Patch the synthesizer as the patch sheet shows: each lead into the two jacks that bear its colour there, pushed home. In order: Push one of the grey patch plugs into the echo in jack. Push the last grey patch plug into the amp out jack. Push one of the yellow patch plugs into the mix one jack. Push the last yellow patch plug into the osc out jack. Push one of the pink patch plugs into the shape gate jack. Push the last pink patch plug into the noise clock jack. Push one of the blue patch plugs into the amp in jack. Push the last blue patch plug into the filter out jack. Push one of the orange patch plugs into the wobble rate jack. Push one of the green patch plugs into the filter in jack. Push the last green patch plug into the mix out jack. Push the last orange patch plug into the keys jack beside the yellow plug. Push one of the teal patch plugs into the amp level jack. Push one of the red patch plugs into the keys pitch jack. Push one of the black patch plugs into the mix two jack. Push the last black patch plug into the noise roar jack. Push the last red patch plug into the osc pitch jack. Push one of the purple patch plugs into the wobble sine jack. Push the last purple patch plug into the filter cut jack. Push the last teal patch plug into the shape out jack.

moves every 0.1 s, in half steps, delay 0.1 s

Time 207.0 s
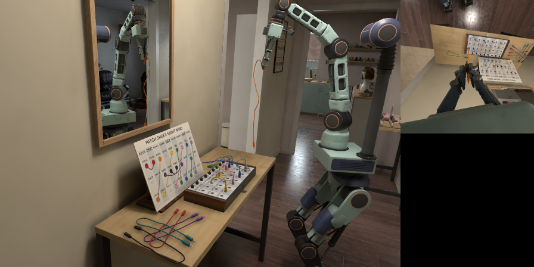C516 R581509613480598502495501400011e668490616

R473494398497472507500
R467496397497474507500
R457498400496476511500
R449500403496476516500
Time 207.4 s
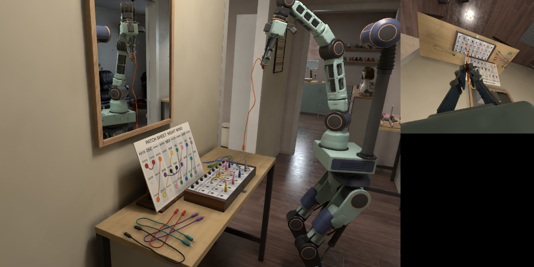C516 R574508591474597496515500401011e661491616

R445500404495478518500
R441500407495482519500
R436502409492484521500
R436500411491484522500
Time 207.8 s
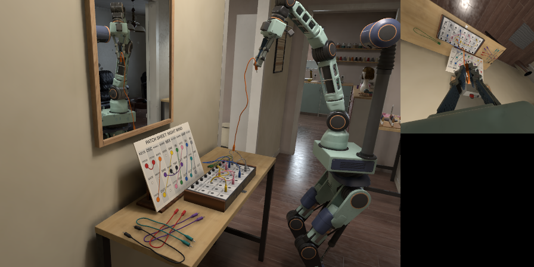C516 R562508570463592488529500404011e651494613

R436498411491484522500
R434500408491486522500
R432502410491488524500e460518481
R431502411491488524500e462520481
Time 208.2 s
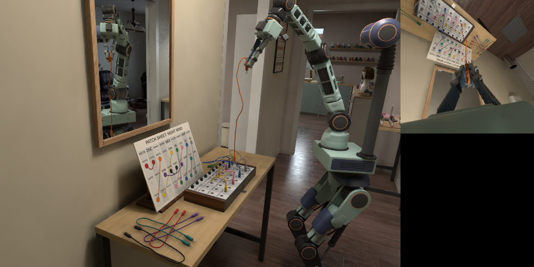C516 R549509550451585479539500408011e642498608

R430502413488490525500e467516481
R433504412488490525500
R435508413489490524500
R437510414490492522500
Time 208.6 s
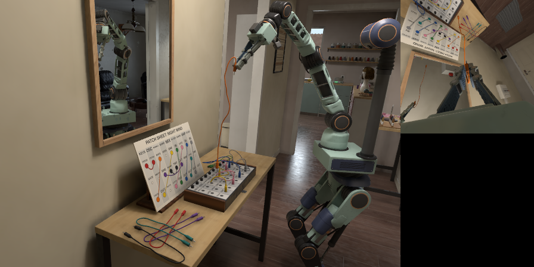C516 R535510530440574469546500411011e634503602

R436516411488492521500
R438522416488492521500
R440526417488492521500
R441532420488494519500
